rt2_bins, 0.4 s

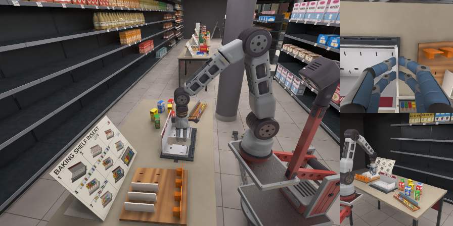R 711 -68 150, 0 1 -100, 31 95 1, 0, tips 19 -5 146, 18 8 147, -18 8 146, -18 -5 146. Base. Camera 880 684 747, -13 -86 -49, -99 16 -4

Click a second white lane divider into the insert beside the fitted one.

0 92 61 129 128 128 124 255 128 128 128 128 128 128 128 128 128 128 128 128 128 128 128
